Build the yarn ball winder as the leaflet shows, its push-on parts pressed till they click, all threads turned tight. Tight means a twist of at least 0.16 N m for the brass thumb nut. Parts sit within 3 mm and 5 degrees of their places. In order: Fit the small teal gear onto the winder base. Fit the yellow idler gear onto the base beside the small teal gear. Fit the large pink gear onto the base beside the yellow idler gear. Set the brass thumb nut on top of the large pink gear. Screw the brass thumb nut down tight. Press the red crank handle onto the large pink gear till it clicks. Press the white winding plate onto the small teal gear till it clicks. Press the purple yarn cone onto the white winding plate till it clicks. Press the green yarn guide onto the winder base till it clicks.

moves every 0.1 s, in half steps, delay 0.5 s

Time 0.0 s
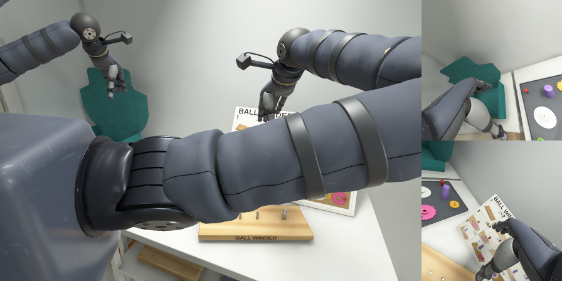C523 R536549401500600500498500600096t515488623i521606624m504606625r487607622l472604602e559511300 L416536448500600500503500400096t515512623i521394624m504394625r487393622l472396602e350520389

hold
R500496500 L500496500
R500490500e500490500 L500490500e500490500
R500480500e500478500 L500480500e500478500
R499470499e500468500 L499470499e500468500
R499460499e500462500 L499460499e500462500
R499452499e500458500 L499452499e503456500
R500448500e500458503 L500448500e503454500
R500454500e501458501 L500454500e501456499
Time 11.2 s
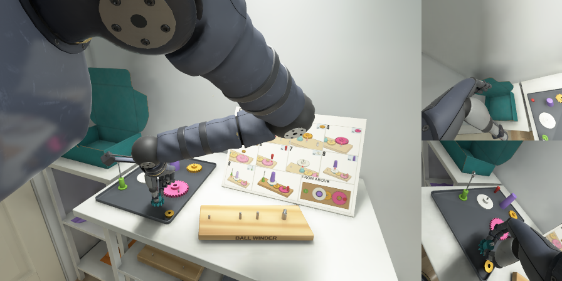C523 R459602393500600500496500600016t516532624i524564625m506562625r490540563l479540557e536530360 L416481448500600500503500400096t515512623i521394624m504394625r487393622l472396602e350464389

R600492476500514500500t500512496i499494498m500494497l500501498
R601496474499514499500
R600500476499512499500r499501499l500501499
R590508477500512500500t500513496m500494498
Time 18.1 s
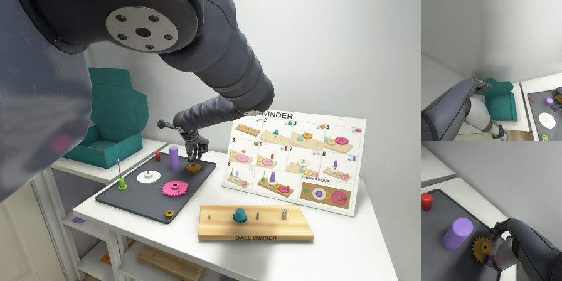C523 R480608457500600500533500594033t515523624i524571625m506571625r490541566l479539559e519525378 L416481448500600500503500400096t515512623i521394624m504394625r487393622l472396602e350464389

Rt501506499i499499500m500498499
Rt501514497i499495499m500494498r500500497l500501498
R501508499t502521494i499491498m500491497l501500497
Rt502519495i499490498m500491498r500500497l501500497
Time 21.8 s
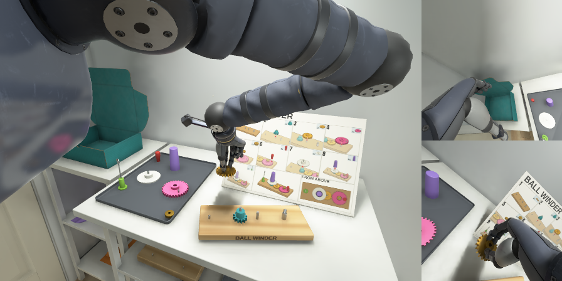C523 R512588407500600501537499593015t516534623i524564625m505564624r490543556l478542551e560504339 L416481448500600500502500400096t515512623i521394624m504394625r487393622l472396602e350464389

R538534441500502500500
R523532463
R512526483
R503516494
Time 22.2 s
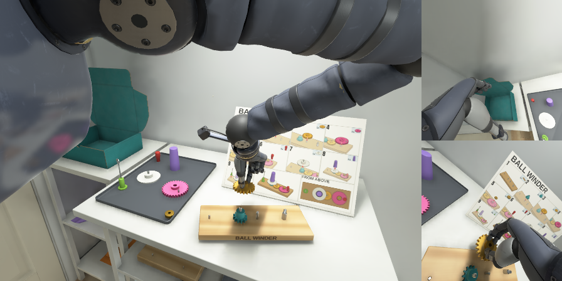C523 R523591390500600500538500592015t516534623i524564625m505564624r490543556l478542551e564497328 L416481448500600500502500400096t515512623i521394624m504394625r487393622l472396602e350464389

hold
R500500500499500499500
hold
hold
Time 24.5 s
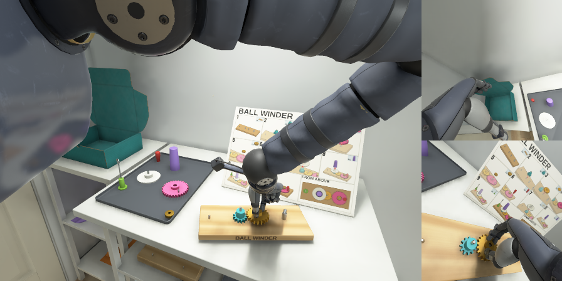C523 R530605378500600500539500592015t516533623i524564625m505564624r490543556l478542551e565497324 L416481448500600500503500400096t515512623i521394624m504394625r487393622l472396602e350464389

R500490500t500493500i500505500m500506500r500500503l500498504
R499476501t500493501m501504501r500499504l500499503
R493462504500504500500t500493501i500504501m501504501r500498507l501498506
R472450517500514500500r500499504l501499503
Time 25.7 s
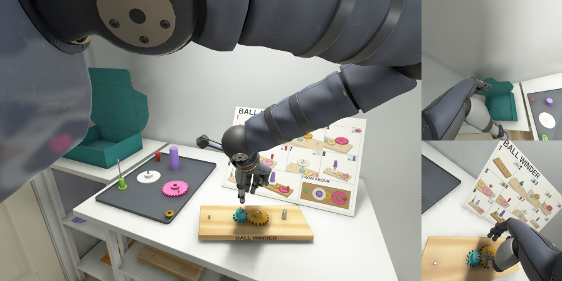C523 R517592386500600500555500584037t515521624i524573626m506573625r490541564l478540558e562503334 L416481448500600500503500400096t515512623i521394624m504394625r487393622l472396602e350464389

R413514556500524500500e409554576
R413518556500524500500e404550567
R416520556500524500500e400544560
R422520551500524500500
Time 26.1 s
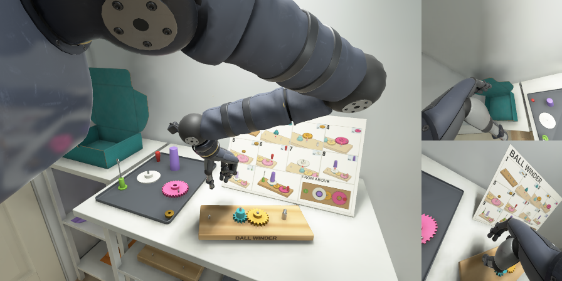C523 R500592398499600500569500572038t515520624i524573626m506573625r490541566l479539559e552515349 L416481448500600500503500400096t515512623i521394624m504394625r487393622l472396602e350464389

R433520543501520499500
R454520529501514499500
R471516519500508500500
R487510509
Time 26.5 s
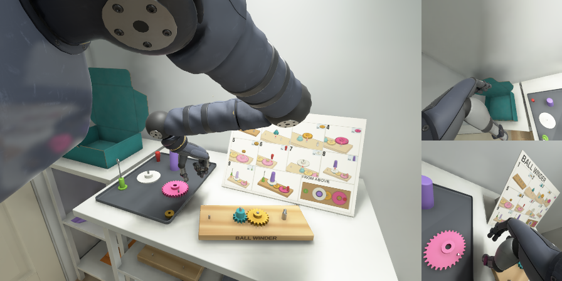C523 R481596410500600500582500557038t515520624i524573626m506573625r490540566l478539559e532527366 L416481448500600500503500400096t515512623i521394624m504394625r487393622l472396602e350464389

hold
hold
hold
hold
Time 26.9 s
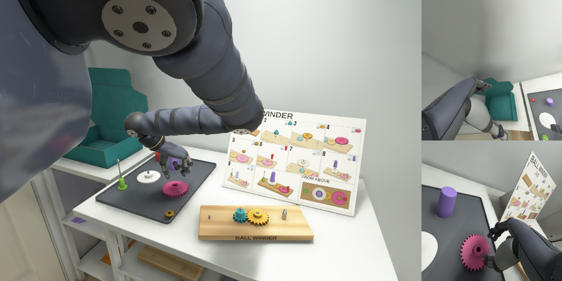C523 R466600420500600500590500544038t515520624i524573626m506573625r490540566l478539559e514534374 L415481448500600500503500400096t515512623i521394624m504394625r487393622l472396602e350464389

hold
hold
R503516497501498501500
R504532496501496501500
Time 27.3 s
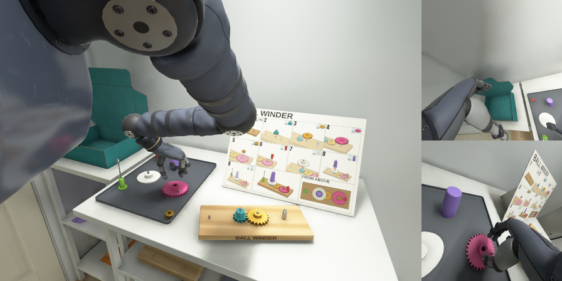C523 R465601421500600500590500543038t515520624i524573626m506573625r490540566l478539559e511535375 L416481448500600500503500400096t515512623i521394624m504394625r487393622l472396602e350464389

R504536496500496500500
R502534496e493506498
R501528499
R500518500t500504500i500494499m500496500
R500512500t500505500i500493499m500495500
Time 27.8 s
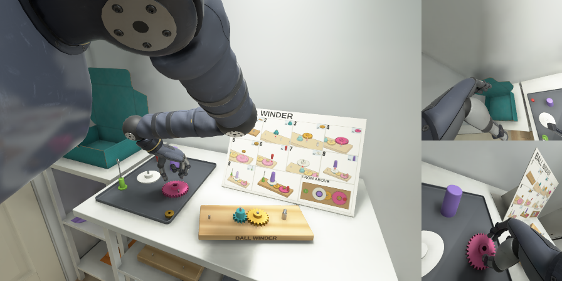C523 R465605421500600500590500544038t515520624i524573626m506573625r490540566l478539559e512536374 L416481448500600500503500400096t515512623i521394624m504394625r487393622l472396602e350464389

Ri500494500m500495500
R499504499t500504500i500496500m500495500
Rt500504500i500496500m500495500
Rt500504500i500495500m500495500
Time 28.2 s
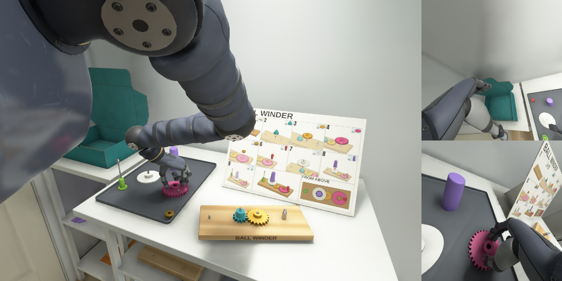C523 R465611420500600500589500545036t515521624i524572626m506572625r490540566l478539559e510538373 L416481448500600500503500400096t515512623i521394624m504394625r487393622l472396602e350464389

Rt500501500i500499500m500499500
Rt501511497i499496498m500496498r500500499l501500499
Rt502522493i499492497m499492496r500500497l501500497
R501502499t503529490i498487496m499487495
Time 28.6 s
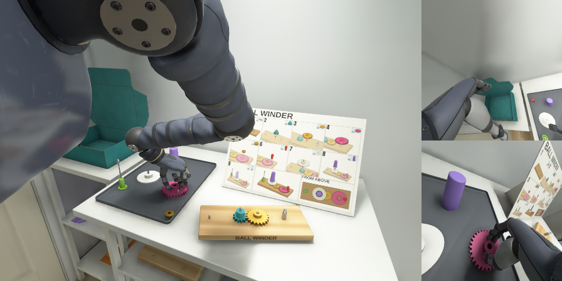C523 R465611420500600501589500545027t515524624i524566625m506567625r490540566l478539559e510538373 L416481448500600500503500400096t515512623i521394624m504394625r487393622l472396602e350464389

R503484497500496500500i498487496r500500497l500500497
R510462493500492500500i498486496m500487495r500500497l500500498
R533444486500482500500t502526491l500501498
R556440472500472500500r500500497l501501498
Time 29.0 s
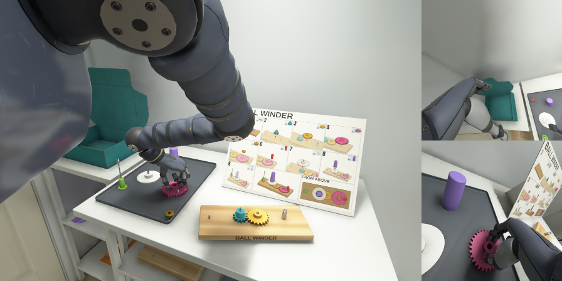C523 R465611420499600500589500545023t515527624i524564625m506565625r490540565l479539558e510538373 L416481448500600500503500400096t515512623i521394624m504394625r487393622l472396602e350464389

R578448461500466500500e605446466
R589460455500464500500r500501497l500501498e609438450
R595470453500466500500e606438435
R594476451500466500500e601434423
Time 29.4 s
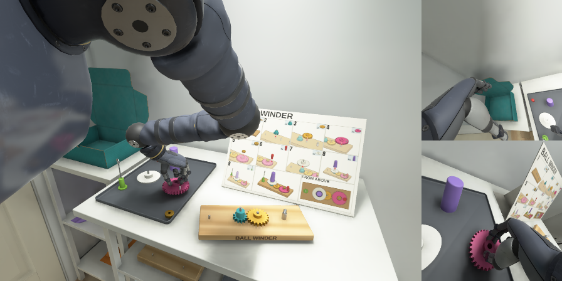C523 R467606419499600500587500549022t515528624i524564625m506565625r490540561l479540555e513536373 L416481448500600500503500400096t515512623i521394624m504394625r487393622l472396602e350464389

R594480451500466500500r499501499l500501498
R597484451500466500500
R598488450499468499500
R598490450500468500500t504527490r500501499
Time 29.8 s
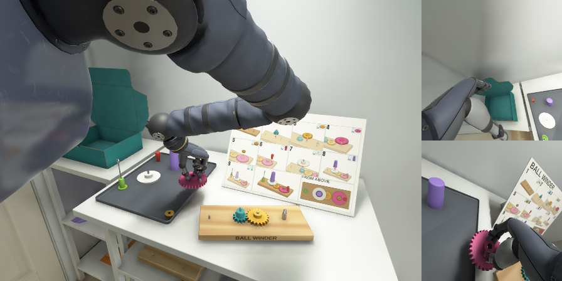C523 R485596411500600501572500570022t514527624i524563625m506565625r490540558l479541553e535525366 L416481448500600500502500400096t515512623i521394624m504394625r487393622l472396602e350464389

R597496451500468500500
R597498451500468500500
R598502453500466500500
R595504453500466500500
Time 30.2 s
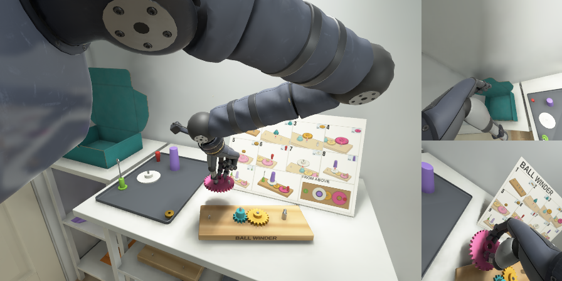C523 R506592400500600500551500586022t514527624i524563625m506565625r490541557l478542551e556510346 L416481448500600500503500400096t515512623i521394624m504394625r487393622l472396602e350464389

R587510455501468501500
R576514462500472503500t505526491m499486494r500501500
R553518472499482501500
R529518484
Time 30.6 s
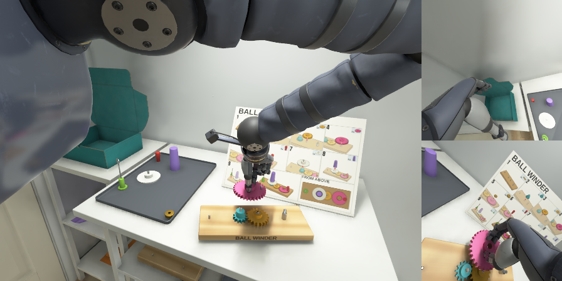C523 R528591389500600500528500596021t514528624i524563625m506565625r490542556l478542551e565493324 L416481448500600500502500400096t515512623i521394624m504394625r487393622l472396602e350464389

R512512495500498500500
R501504499
hold
hold
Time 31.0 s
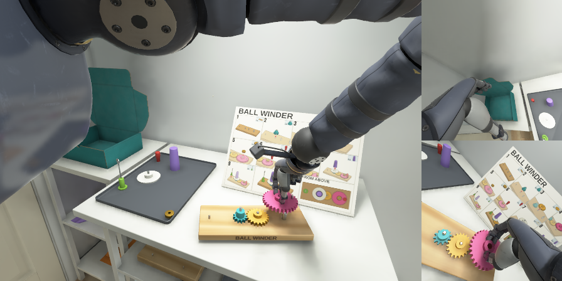C523 R547593380500600500506500600021t515528624i524564625m506564625r490542556l478542551e566482312 L416481448500600500503500400096t515512623i521394624m504394625r487393622l472396602e350464389

hold
hold
hold
R499512501500504500500
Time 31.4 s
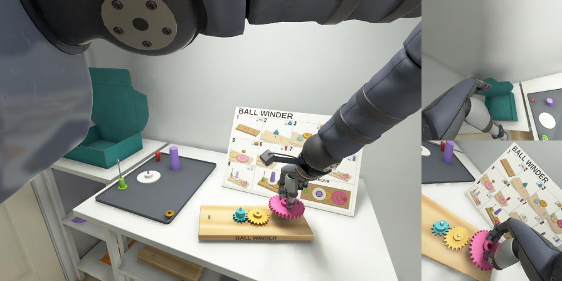C523 R549596379499600500504500600021t516527624i524564625m506564625r490543556l478542551e566482312 L416481448500600500503500400096t515512623i521394624m504394625r487393622l472396602e350464389

R499522501500508500500
R499522501500506500500t502526491i497486495m500488495
R501516501
R500514500
R499512499
hold
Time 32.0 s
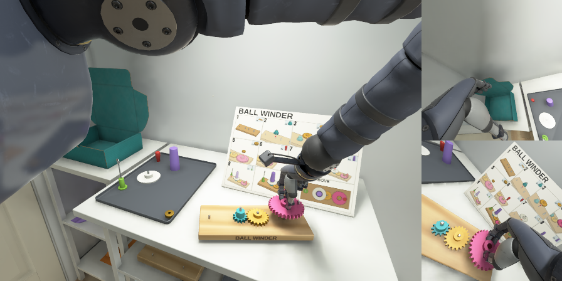C523 R549598379499600500506500600021t516527624i524564625m506564625r490543556l478542551e566484314 L416481448500600500503500400096t515512623i521394624m504394625r487393622l472396602e350464389

R500502500
hold
hold
R500508500
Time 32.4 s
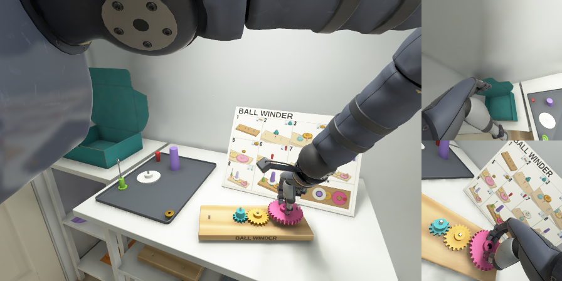C523 R549601379499600500507500600022t515527624i524564625m506564625r490543556l478542551e566487316 L416481448500600500503500400096t515512623i521394624m504394625r487393622l472396602e350464389

R500516500
R500516500
R500514500t501520494i498489496m500490496
Rt500507499i499496499m500497499
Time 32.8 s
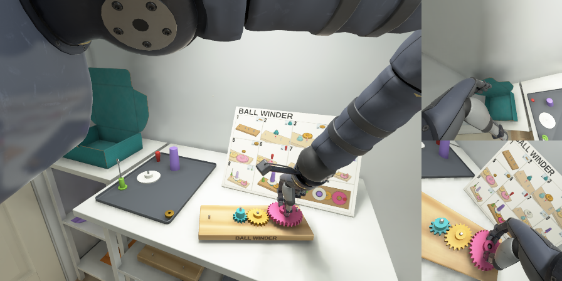C523 R549602379499600500508500600022t515527624i524564625m506564625r490543556l478542551e566487316 L416481448500600500503500400096t515512623i521394624m504394625r487393622l472396602e350464389

Rt500499500i500501500m500501500
Rt501499500i500503500m500502500
Rt501498500i500504500m500503500
R499496499t501497500i500504500m500504500
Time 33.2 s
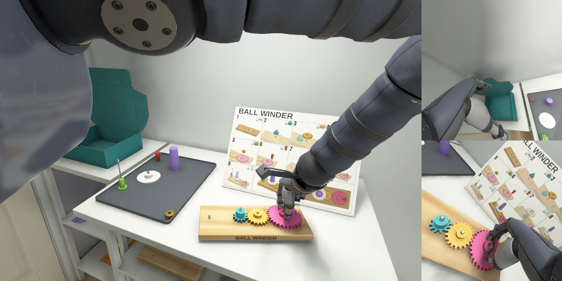C523 R549605379499600500507500600022t515527624i524563625m506564625r490543556l478542551e566489318 L416481448500600500503500400096t515512623i521394624m504394625r487393622l472396602e350464389

R499492499t500493500i500508500m500508500r500499502l500498504
R499478501t500495500r500498506l500499503
R493464501t500501500i500501500m501500500r500499504l501498506
R467456503i500497500m500497500l500499503
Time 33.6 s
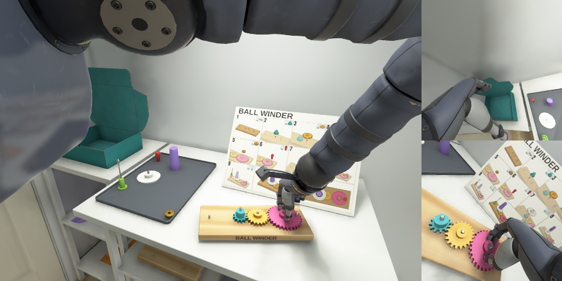C523 R549606379499600500508500600027t515525624i523566625m506567625r490543556l478542551e566489318 L416481448500600500503500400096t515512623i521394624m504394625r487393622l472396602e350464389

R442458505m500497500r500500502l500500503
R420468508500498500500i500499500l500500502
R406480511r500500502
R401490510500498500500r500500502
